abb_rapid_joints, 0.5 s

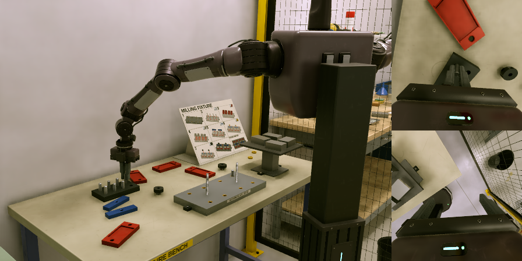R joints 116 68 -126 100 -77 8 120, 458 -390 1112, 0 0 -100, 0 -100 0, 110. L joints 74 51 -125 40 -47 27 56, 478 581 901, 0 0 -100, -59 -80 0, 10. Torso joints 909. Base. Camera -1088 799 1500, 92 -31 -25, -31 -95 1
T_ROB_R: MoveAbsJ [116.0,67.7,-125.5,99.6,-77.0,7.6,119.9], vmax, fine, tool0;
T_ROB_R: g_MoveTo 110.0;
T_ROB_L: MoveAbsJ [73.6,51.5,-125.4,39.7,-47.1,26.9,56.0], vmax, fine, tool0;
T_ROB_L: g_MoveTo 10.4;
Set_torso [909.1];
Set_base [0.0,0.0,0.0];

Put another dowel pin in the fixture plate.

T_ROB_L: MoveAbsJ [86.7,65.4,-121.1,68.7,-57.3,10.5,60.3], vmax, fine, tool0;
T_ROB_L: g_MoveTo 0.0;
Set_base [-0.1,0.0,0.0];
